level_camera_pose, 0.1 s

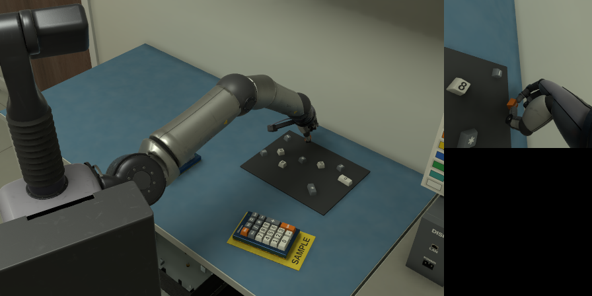R 260 949 1239, 34 94 -5, 14 0 99, 5, tips 15 26 91, 15 50 92, 6 37 57, -9 35 51. Base. Camera 1787, 1 62 78, 100 -1 0
R565737560534594495514500599005t500500500i500500500m500500500r500500500 B500500500

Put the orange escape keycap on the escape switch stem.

R556734559532594488535500594001t500502499i501498499m500500501
